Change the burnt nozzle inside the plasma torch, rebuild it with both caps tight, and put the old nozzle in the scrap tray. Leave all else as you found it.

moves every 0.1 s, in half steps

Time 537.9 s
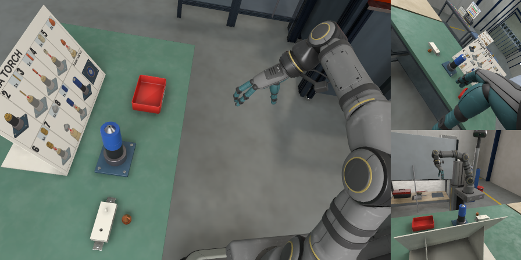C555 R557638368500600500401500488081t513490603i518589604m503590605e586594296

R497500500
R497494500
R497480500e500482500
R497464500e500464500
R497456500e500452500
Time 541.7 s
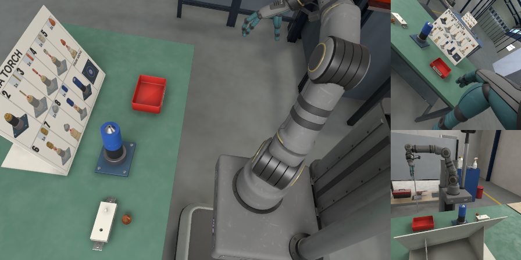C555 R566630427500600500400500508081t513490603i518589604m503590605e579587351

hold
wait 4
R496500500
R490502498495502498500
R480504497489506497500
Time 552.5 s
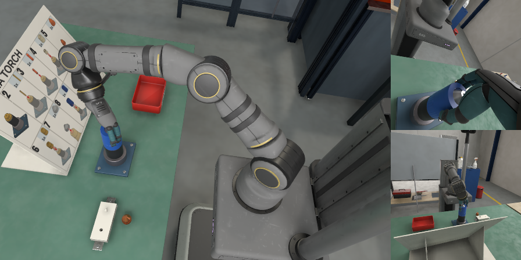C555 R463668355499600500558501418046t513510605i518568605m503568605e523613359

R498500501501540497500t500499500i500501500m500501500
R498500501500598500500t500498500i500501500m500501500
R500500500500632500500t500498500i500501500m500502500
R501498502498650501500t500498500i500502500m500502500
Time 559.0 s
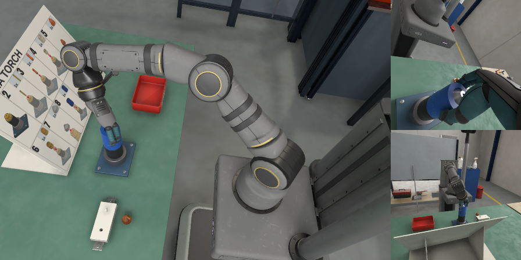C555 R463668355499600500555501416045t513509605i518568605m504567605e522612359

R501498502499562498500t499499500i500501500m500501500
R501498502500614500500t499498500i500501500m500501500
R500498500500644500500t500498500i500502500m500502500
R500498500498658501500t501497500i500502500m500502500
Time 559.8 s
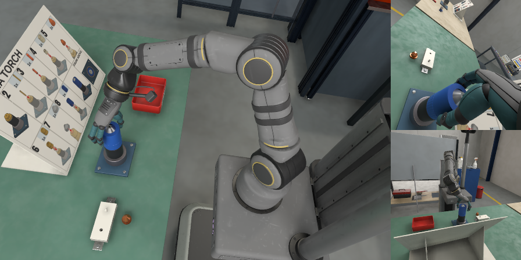C555 R463668355501600501430501428060t513503605i518575605m504575605e546590351

R502500504499648503500
R502498504499624503500i499500500
R501498502499600503500
R499496503499586503500
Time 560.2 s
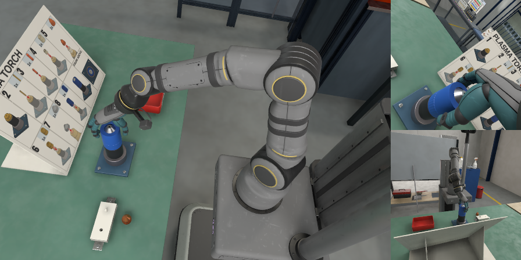C555 R464668355501600501400502494060t513503605i518576605m504575605e554584338

R498498501499580503500
R497496499501576502500e502498465
R497498499501574502500
R496496500502574504500
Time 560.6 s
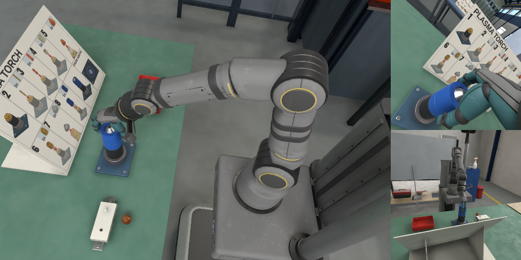C555 R464669355502600499407502536060t513503605i517576605m504575605e555584332

R497496504502580504500
R496496506503602501500
R496496505503628501500
R496498505503648501500
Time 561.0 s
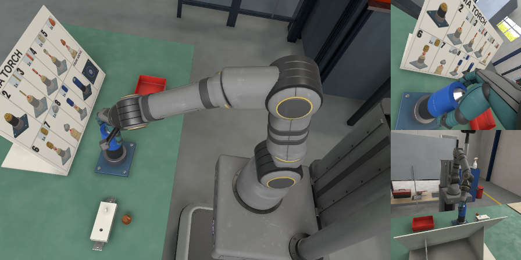C555 R464668355501600499439502579060t513503605i517576605m504575605e551585330

R498498501504656503500
R500500500503660501500
R502500499502660499500
R501502497501660497500
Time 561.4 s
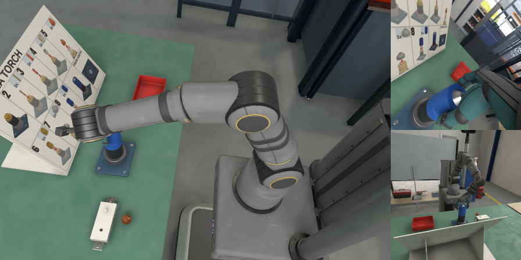C555 R463668356499600500523500597060t513503605i517576605m504575605e534593326

R501504497499656498500t500502500i500496500m500497500
R501504497499642498500t500504500i500494500m500495500
R502502499497622499500t500504500m500495500
R502502499497582499500t500504500i500494500m500495500
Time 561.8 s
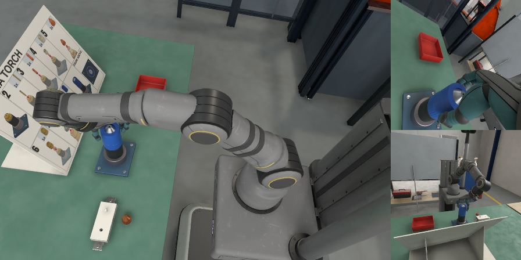C555 R463668356500600501587500550053t513506605i517571605m504571605e518606328

Rt500504500i500495500m500495500
Rt500504500i501500500m500495500
Rt500500499i500499500m499500500
Rt500507500i500495500m500498500
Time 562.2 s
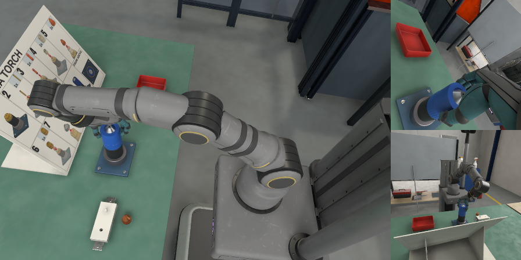C555 R463668355500600500594500533049t513508604i518570605m503569606e516610330

Rt501514499i499489499m500496499
R498500501500482500500t501519498i499486499m500493499
R498500501500450500500
R500498500500412500500t501520497i499485498m500492498
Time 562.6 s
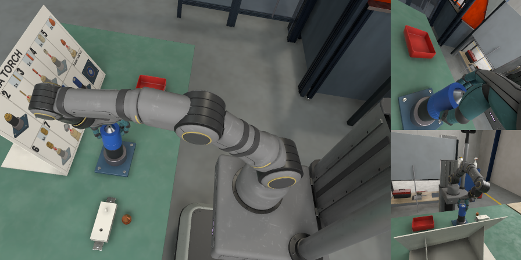C555 R463668356500600500589500546046t513510604i517568606m503568605e517608329

R500498500500378500500
R500498500500356500500
R500498500500344500500
R500498500500340500500
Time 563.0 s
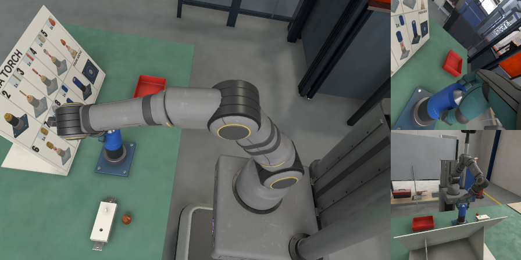C555 R463668356500600500530500595046t513509605i517568605m503567605e529596325

R500500500502340499500
R500500500502340499500
R502500499500342500500
R502500499500356500500
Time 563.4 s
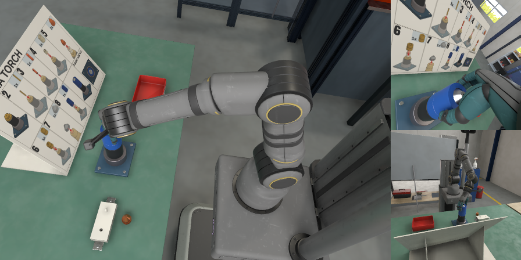C555 R463668356501600500443501582046t513509605i517568605m503567605e548586328

R502500499500382500500
R502500499500406500500t499520497i500486498m501493499
R500500500500420500500
R501500502500426500500
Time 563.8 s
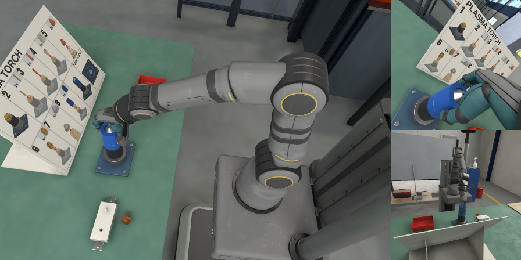C555 R463668355501600500408501540046t512510604i517568605m503568605e555584331

R501500502500426500500
R499500503498426501500e497502533
R499500503498426501500
R499500503496420502500e488510551
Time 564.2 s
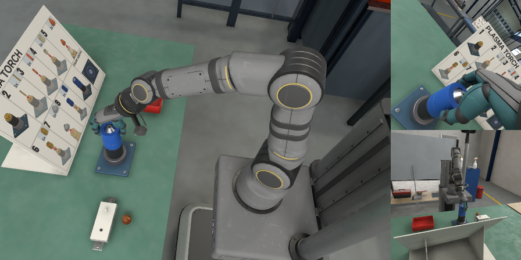C555 R464668355501600502400501499046t512510604i518569605m503568605e555584335

R498500501496398500500
R498498501496372500500
R498498501496352500500
R498498501496344500500
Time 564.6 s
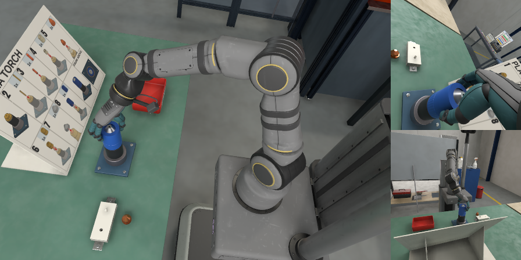C555 R463668355500600502424501434046t512509605i518568605m503568605e549588347

R498498501496342500500
R499500503496342497500
R499500503496342497500
R499500503498344496500
